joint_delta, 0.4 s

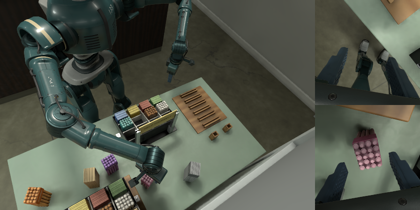R joints 86 31 -104 54 -83 75 -69, 600 -278 141, 0 0 -100, -100 -3 0, 65. L joints 89 58 -113 119 78 -70 75, 373 245 121, -1 0 -100, 21 -98 -1, 60. Torso joints 492. Base. Camera 668 -464 957, -24 49 -83, 81 58 10

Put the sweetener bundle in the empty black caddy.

R479491499485496482491500 B500500500
